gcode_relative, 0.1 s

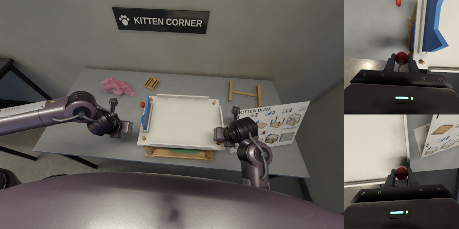R 380 -191 286, 26 0 -97, -1 -100 0, 32. L 379 247 296, 35 0 -94, 0 -100 0, 33. Base. Camera 121 9 879, 52 5 -85, 10 -100 0

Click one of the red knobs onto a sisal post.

T1 G91 G1 X-0.8 Y-0.2 Z-0.6 A0.0 B0.0 C0.0 S0.0
T2 G91 G1 X-3.4 Y-13.8 Z-0.6 A0.0 B0.0 C0.0 S0.0
